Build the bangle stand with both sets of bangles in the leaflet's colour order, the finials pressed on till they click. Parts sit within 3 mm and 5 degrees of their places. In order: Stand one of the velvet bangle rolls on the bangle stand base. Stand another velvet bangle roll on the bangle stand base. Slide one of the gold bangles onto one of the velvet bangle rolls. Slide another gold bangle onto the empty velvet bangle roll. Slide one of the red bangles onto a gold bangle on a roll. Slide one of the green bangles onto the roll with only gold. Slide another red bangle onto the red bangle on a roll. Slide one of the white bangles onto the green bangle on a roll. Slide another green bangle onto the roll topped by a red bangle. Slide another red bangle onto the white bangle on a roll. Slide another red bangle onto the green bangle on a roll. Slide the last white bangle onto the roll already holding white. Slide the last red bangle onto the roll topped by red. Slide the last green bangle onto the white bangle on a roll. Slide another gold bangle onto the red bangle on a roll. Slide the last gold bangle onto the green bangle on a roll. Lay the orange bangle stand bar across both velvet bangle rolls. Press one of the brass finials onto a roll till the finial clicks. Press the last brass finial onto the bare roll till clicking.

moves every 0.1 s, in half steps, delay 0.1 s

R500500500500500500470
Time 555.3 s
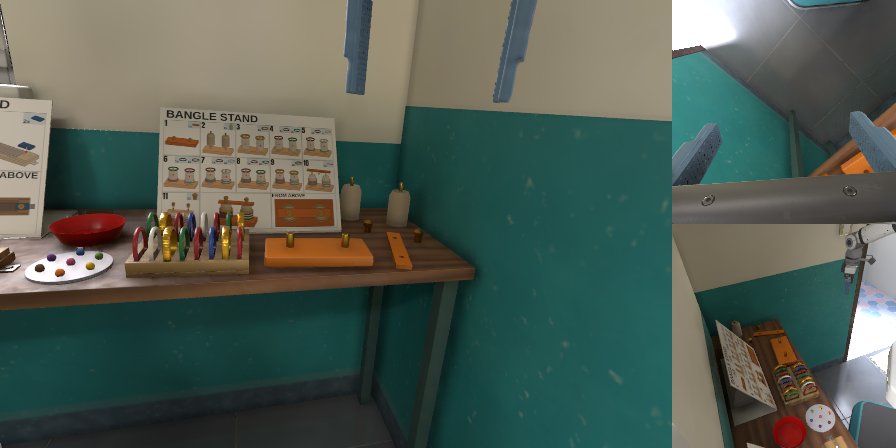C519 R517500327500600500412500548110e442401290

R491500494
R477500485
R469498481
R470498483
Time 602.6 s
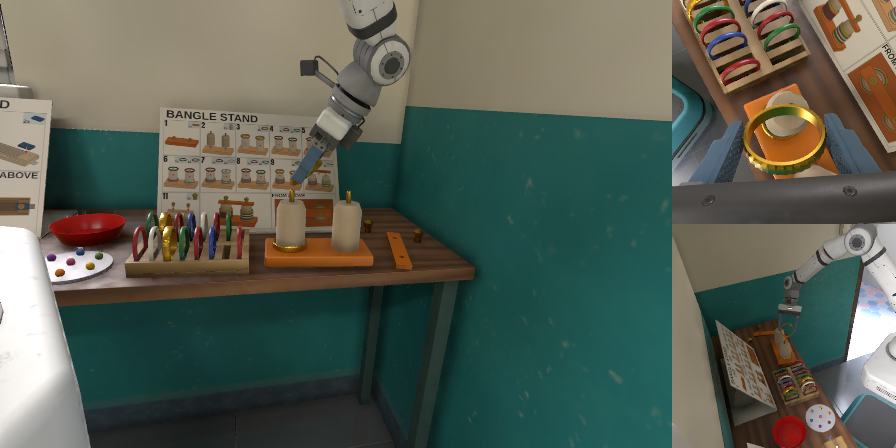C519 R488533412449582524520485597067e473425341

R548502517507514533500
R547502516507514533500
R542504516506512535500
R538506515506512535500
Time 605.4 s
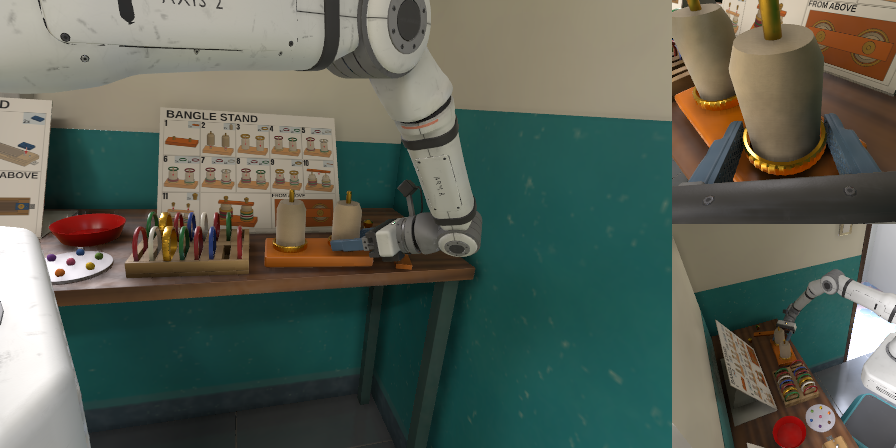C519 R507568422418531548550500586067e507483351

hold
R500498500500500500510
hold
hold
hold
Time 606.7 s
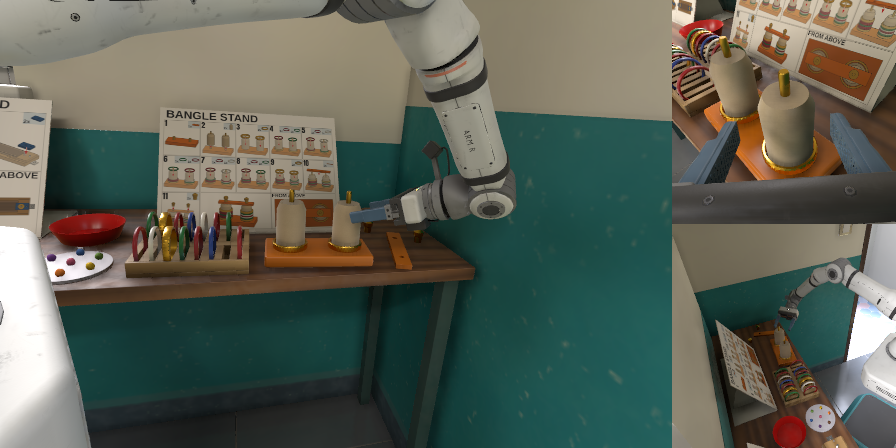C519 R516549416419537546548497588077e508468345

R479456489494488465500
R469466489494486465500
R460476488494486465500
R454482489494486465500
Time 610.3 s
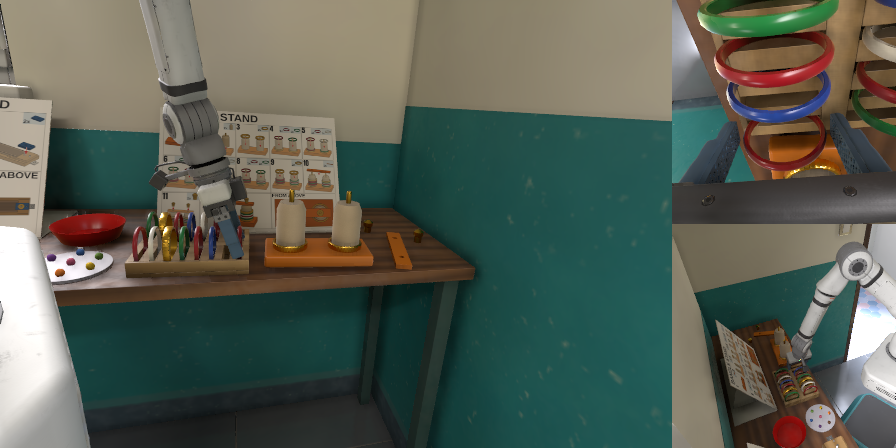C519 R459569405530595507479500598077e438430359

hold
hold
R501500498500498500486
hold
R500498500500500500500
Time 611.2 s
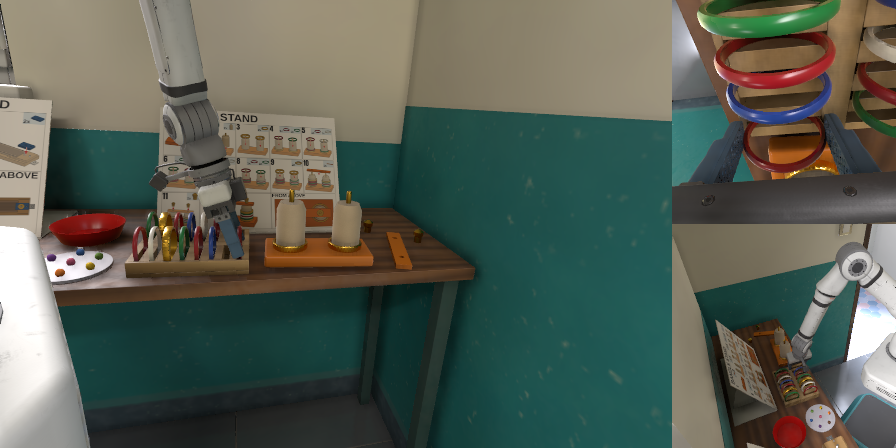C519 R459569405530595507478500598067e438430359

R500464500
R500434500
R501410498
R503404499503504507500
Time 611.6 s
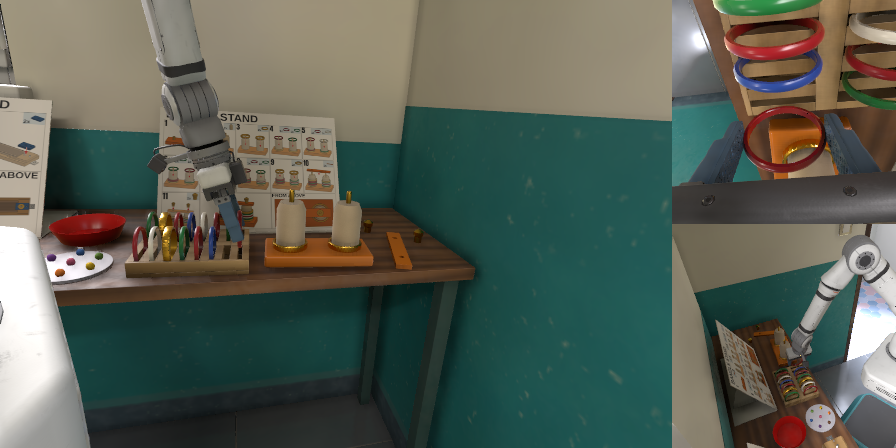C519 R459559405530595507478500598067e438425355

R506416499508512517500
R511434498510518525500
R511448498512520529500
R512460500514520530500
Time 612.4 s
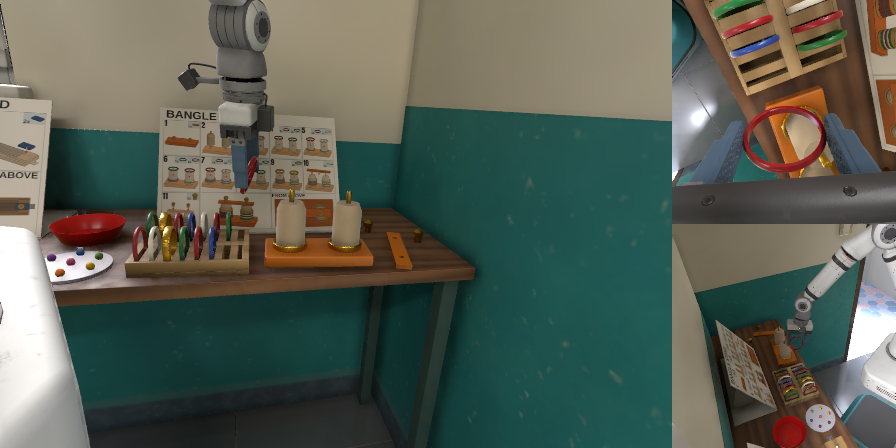C519 R464535405497598519505481598067e446410333

R517492507514520530500
R518496509515520531500
R520498510515520531500
R520498510514520530500
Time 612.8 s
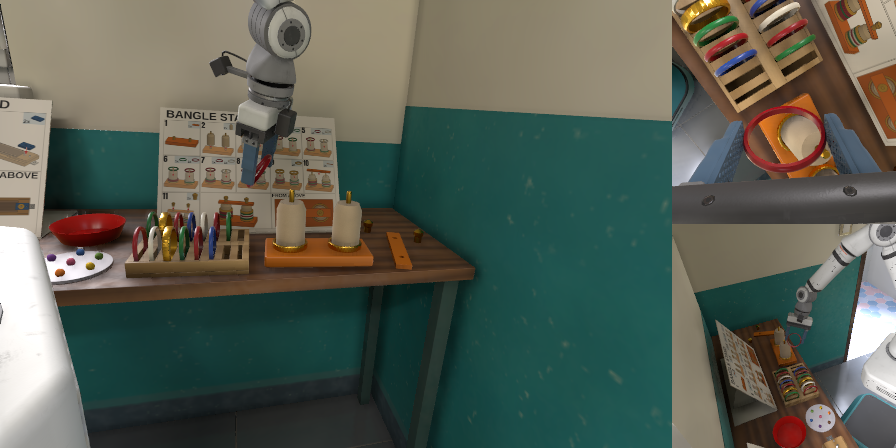C519 R468534407479593531525474593067e453411331

R520498510514520530500
R520498510514520530500
R522498510514520530500
R522498510514520530500
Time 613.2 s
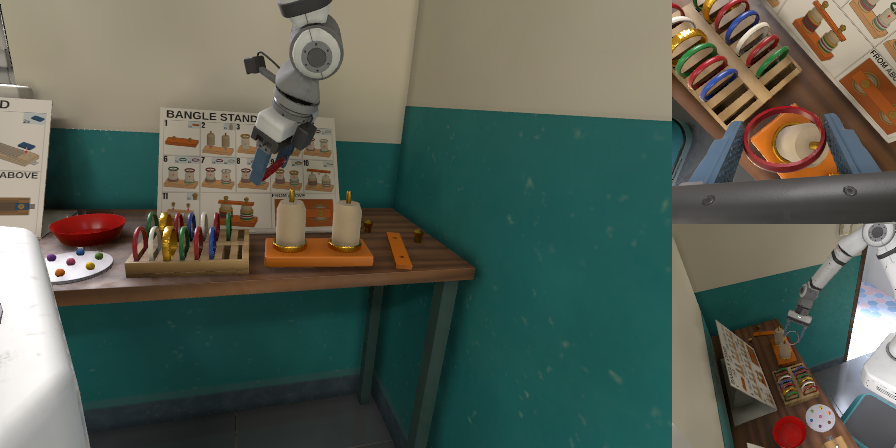C519 R472533409464582544545474586067e460413332

R520498510514520530500
R517500511514520530500
R517502511514520530500
R515504510515520531500
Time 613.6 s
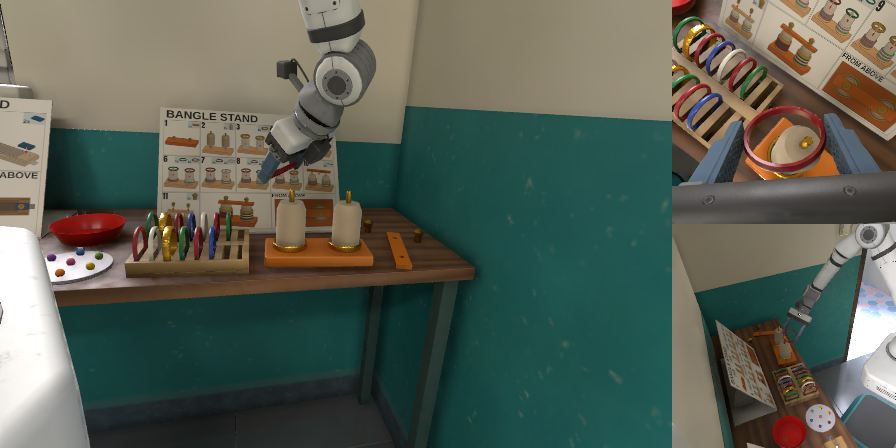C519 R476533411455568558562478575067e469418334

R514504512515520531500
R512508510514520530500
R511508509514520530500
R511508509515520529500
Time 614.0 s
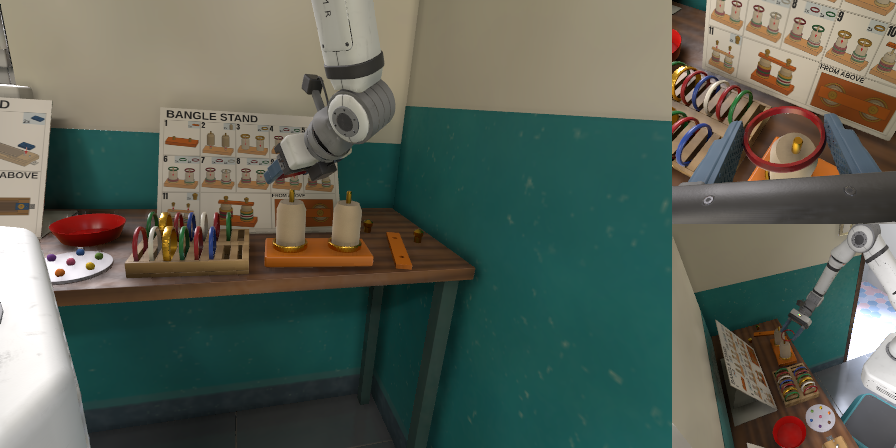C519 R480535413450550571577487563067e477424337

R508510510513518528500
R506508509511516524500
R507506504507512519500
R504504501505508510500
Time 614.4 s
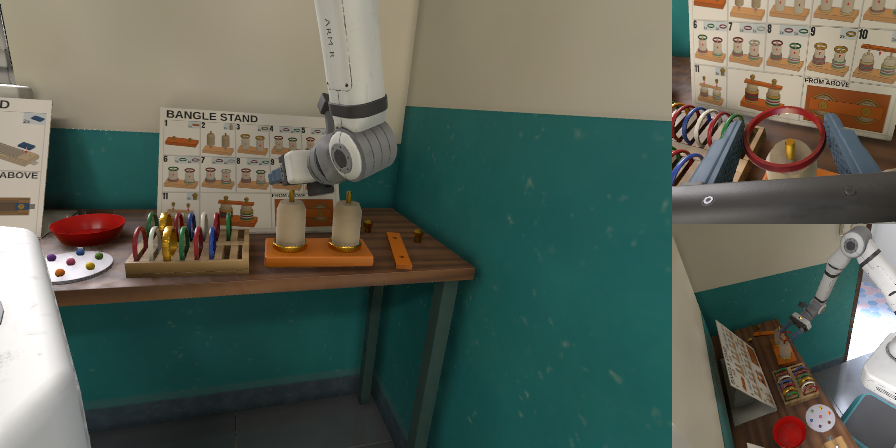C519 R481537415452534581586498551067e483431340

hold
R499500502502500501500
hold
hold
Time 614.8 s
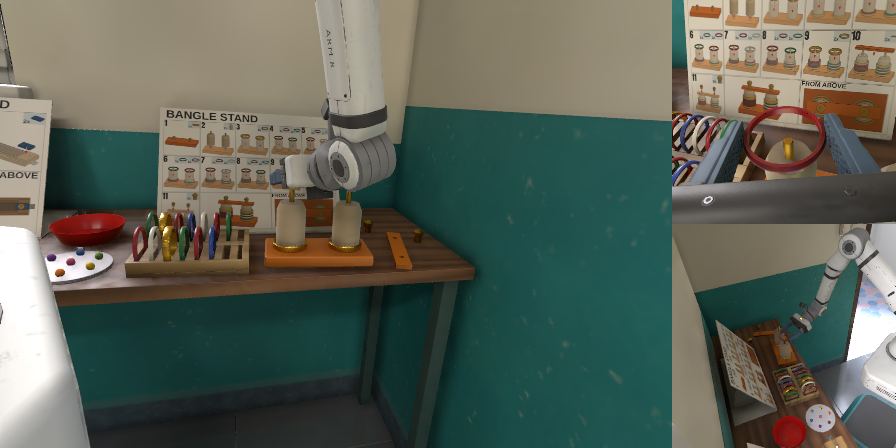C519 R482537416453531583587500550067e485433341

R497516505
R495536511
R496548514
R496552509
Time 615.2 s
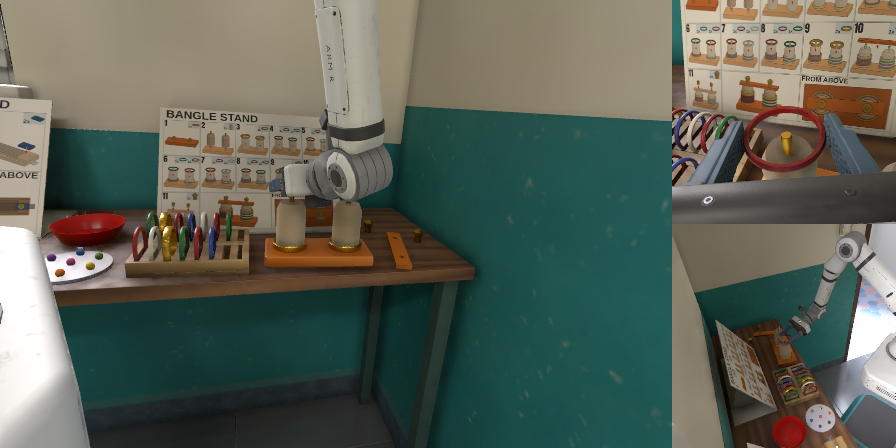C519 R481542417453531583587500550067e486436344

R498556503
R499562502
R500566500
R500566500
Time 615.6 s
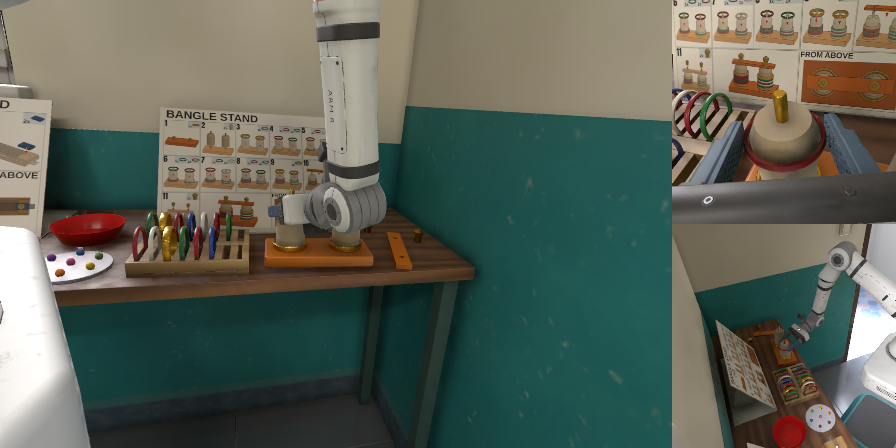C519 R481555418453530583587500550067e490446349

R501556498
R501540498
R500520500
hold
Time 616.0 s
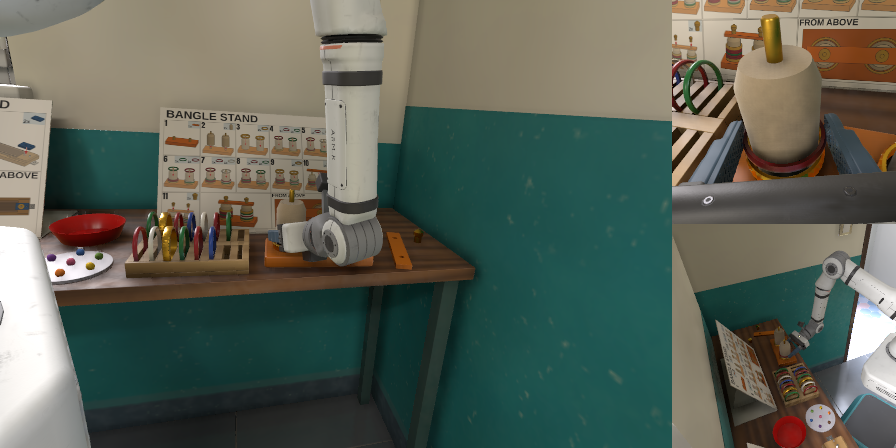C519 R481565418453530583587500550067e494457353

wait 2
R498498499500500500510
hold
R500500500
hold
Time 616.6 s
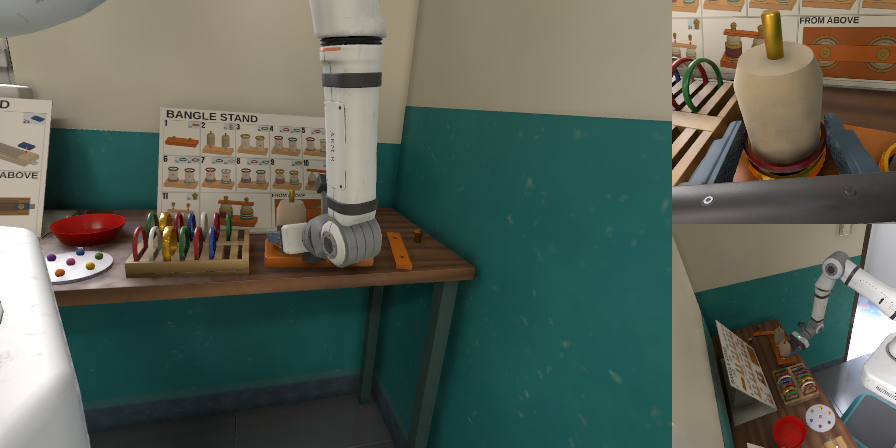C519 R481566418453531583587500550070e494457354

hold
hold
R503488492
R510470480
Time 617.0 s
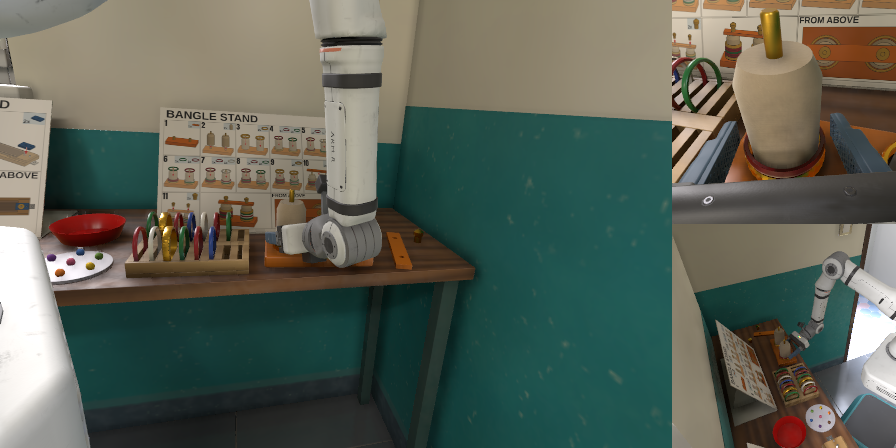C519 R481566418453531583587500550077e494457354

R519448467498498499500
R524428456
R520422458497494491500
R510428471492486480500
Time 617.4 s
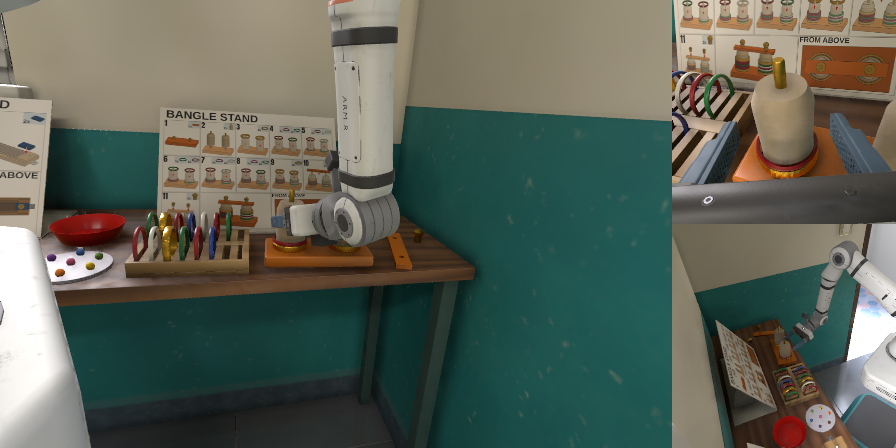C519 R485553411452532582586499551077e494447346

R498440484487482472500
R492452495486480470500
R486464500486480470500
R482476505486480470500
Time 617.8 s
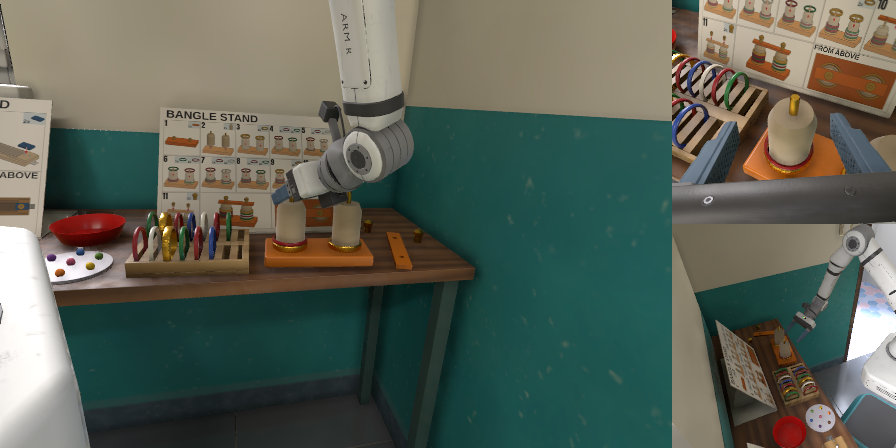C519 R485541407451549572577487562077e486430337

R476486508486480470500
R472494510485480471500
R467502514485480471500
R464508519486480470500
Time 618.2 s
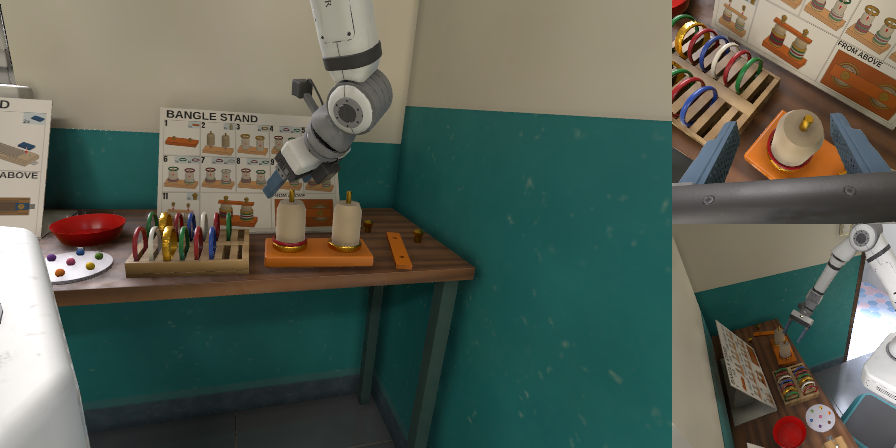C519 R479539409454567559563478574077e475422336

R461514520486480470500
R461514520486480470500
R461514520486482470500
R461514520488482471500
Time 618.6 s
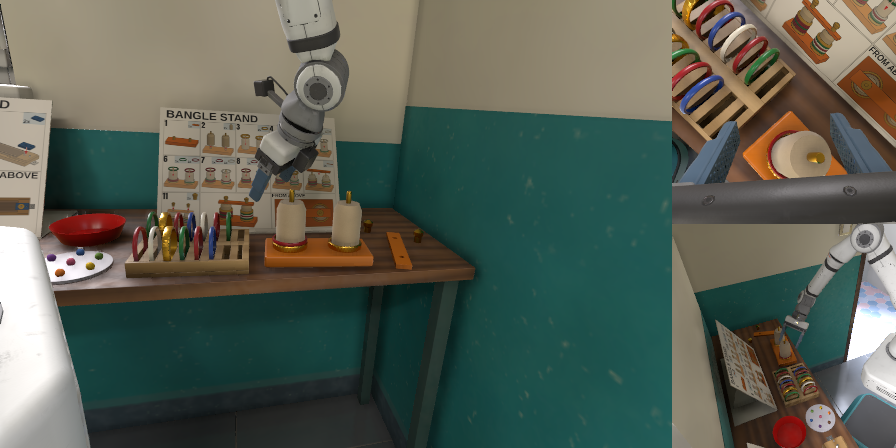C519 R471542414463581545546474585077e465420339

R462512521488480471500
R464512519486480470500
R464512519486480470500
R464514519486480470500
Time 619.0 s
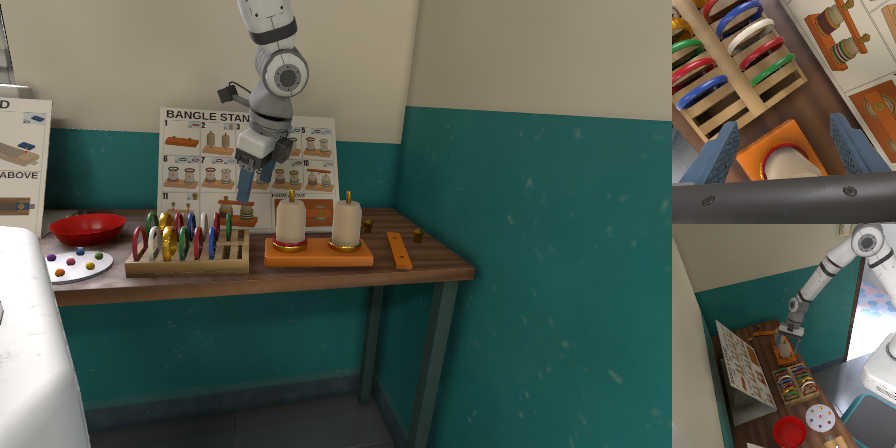C519 R463545418477592532527474593077e456419343

R466514519486482470500
R470514516486482470500
R474516514486480470500
R478518512486480470500
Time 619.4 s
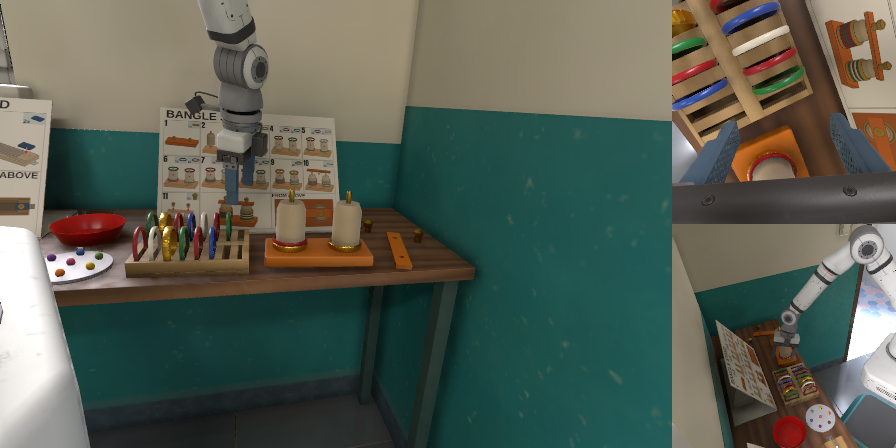C519 R455548422495598521508480598077e447421348

R479518510486480470500
R483520508486480470500
R486520507488482471500
R487520506487482472500
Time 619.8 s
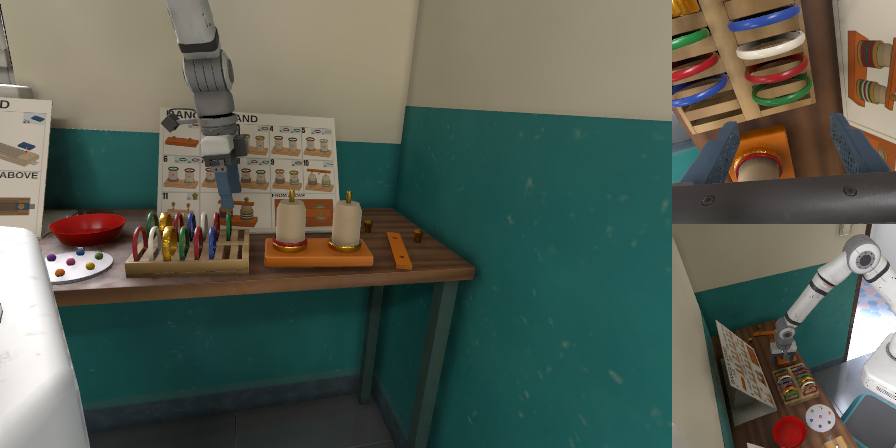C519 R451552424515598511490490599077e439425354

R490516505489484476500
R492512505493488481500
R496506502496494488500
hold
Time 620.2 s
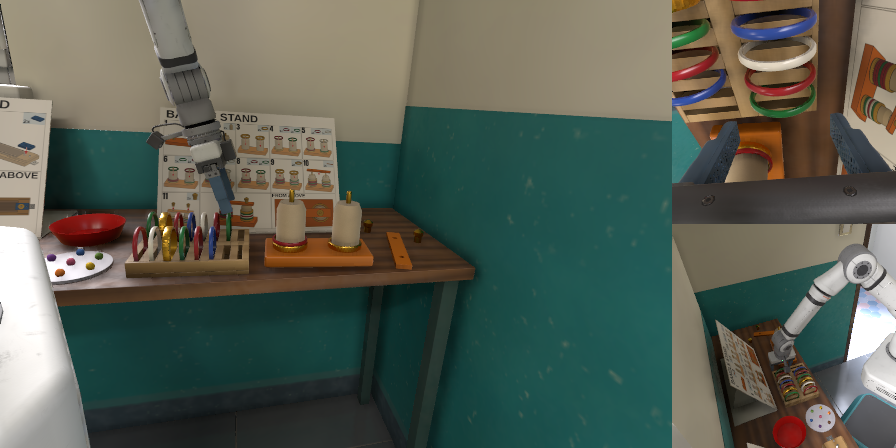C519 R449555425529595507479499598077e433429359

hold
hold
hold
R500516500
R500534500
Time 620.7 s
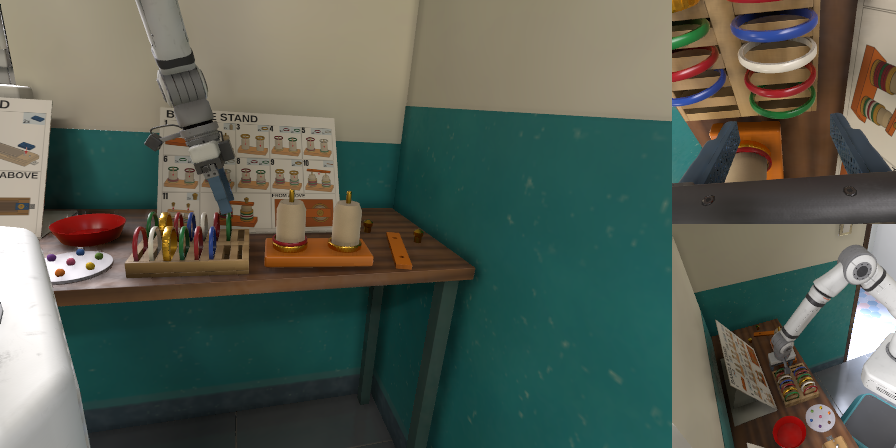C519 R449555425530595507479500598077e432430360

R500546500
R498548499
R499542497
R500532500
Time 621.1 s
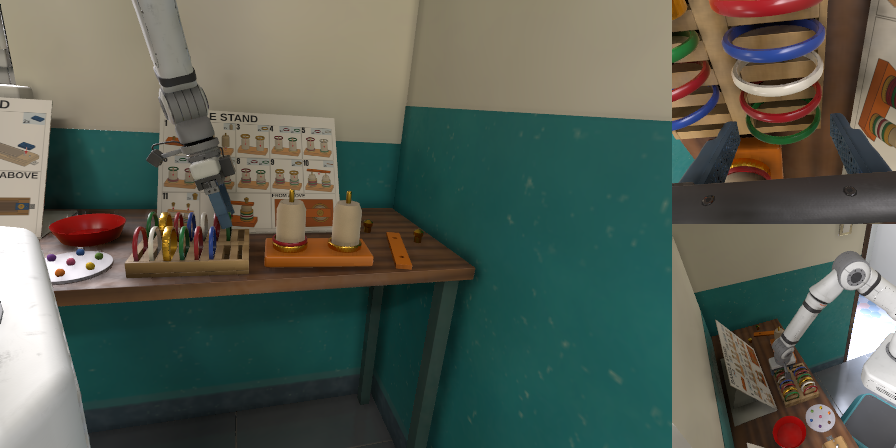C519 R449564425530595507479500598077e432435364

R500520500
R500510500
hold
hold
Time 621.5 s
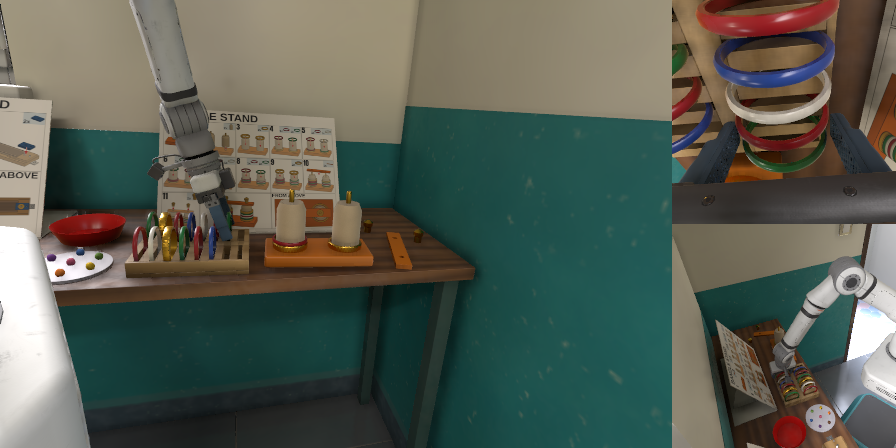C519 R449569425530595507479500598077e432438366

R500498500500500500486
hold
R500500500
hold
